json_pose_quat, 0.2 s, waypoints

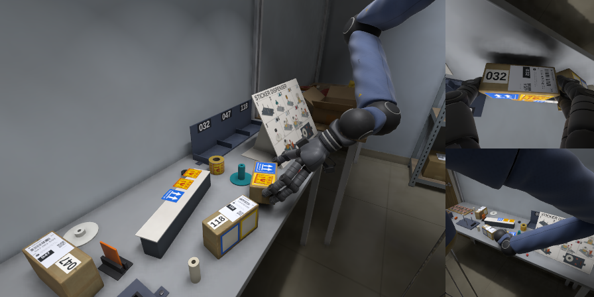R 519 -252 73, 71 6 -70, -9 100 -1, 135, tips 0 -79 177, 15 79 178, -15 78 178. Base. Camera 487 318 458, 28 -85 -45, -95 -30 -3
{"arm": {"position": [0.519, -0.252, 0.073], "rotation": [0.386, -0.044, 0.921, 0.012], "gripper": 0.135, "thumb": [0.000, -0.079, 0.177], "index": [0.015, 0.079, 0.178], "middle": [-0.015, 0.078, 0.178]}, "base": [0.000, 0.000, 0.000]}

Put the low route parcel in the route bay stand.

{"arm": {"position": [0.530, -0.254, 0.116], "rotation": [0.388, -0.106, 0.915, -0.022], "gripper": 0.120, "thumb": [0.000, -0.067, 0.179], "index": [0.015, 0.066, 0.180], "middle": [-0.015, 0.066, 0.180]}}
